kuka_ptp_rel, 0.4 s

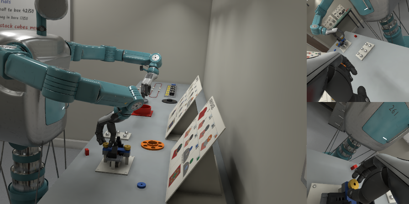R joints 94 37 -102 94 124 -78 -100, 398 -143 86, 0 1 -100, -85 53 1, 25, tips 15 27 124, 25 68 125, 6 67 125. L joints 89 65 -84 72 124 -89 -95, 469 397 146, 0 0 -100, 18 98 0, 20, tips 17 -22 106, 17 -72 107, 6 -43 74. Torso joints 283. Base. Camera 669 -1210 533, -9 97 -24, 99 11 7

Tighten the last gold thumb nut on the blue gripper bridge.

R: PTP_REL {A1 2.91, A2 -13.83, A3 -3.99, A4 -3.71, A5 -8.32, A6 -18.82, A7 -33.21}
R: GRIP(27.2)
R: SET_middle({middle_x 0.0, middle_y 0.9, middle_z 0.0})
L: PTP_REL {A1 0.12, A2 0.07, A3 0.04, A4 0.19, A5 -0.02, A6 -0.03, A7 0.17}
